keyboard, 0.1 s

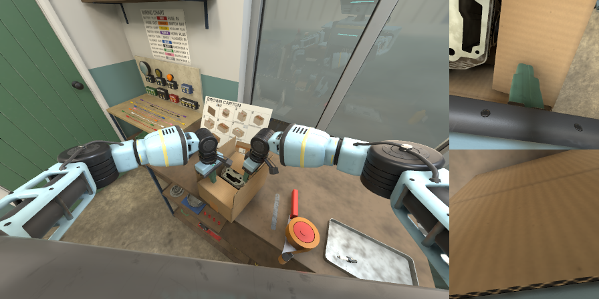R 116 536 415, -9 99 8, -67 0 -74, 66. L -49 538 385, 9 99 -7, -66 0 -75, 0. Base. Head 6 43. Camera 661, 0 68 73, 100 0 0

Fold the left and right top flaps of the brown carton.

R> a5 s5 z33
